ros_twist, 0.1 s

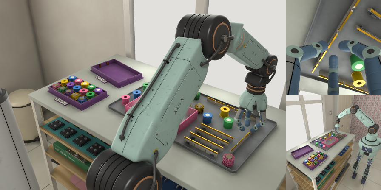R -43 -601 62, 1 0 -100, 100 -3 1, 22, tips 0 -19 147, 17 10 146, -17 10 146. Base. Camera -365 308 737, 58 -63 -52, -75 -67 -2

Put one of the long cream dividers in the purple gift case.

twist: {linear: {x: 0.000, y: 0.001, z: -0.040}, angular: {x: 0.00, y: 0.00, z: 0.00}}
gripper: {position: 0.023}
thumb: {thumb_x: 0.000, thumb_y: 0.000, thumb_z: 0.000}
index: {index_x: 0.000, index_y: 0.000, index_z: 0.000}
middle: {middle_x: 0.000, middle_y: 0.000, middle_z: 0.000}
cmd_vel: {linear: {x: 0.000, y: 0.000}, angular: {z: 0.00}}
